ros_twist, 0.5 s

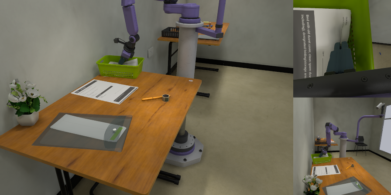R 390 -166 64, 25 -54 -80, -49 -79 38, 2. Camera 775 1186 526, -34 -82 -46, -92 39 0

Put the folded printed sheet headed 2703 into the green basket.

twist: {linear: {x: 0.000, y: -0.001, z: -0.001}, angular: {x: 0.00, y: 0.00, z: 0.00}}
gripper: {position: 0.018}
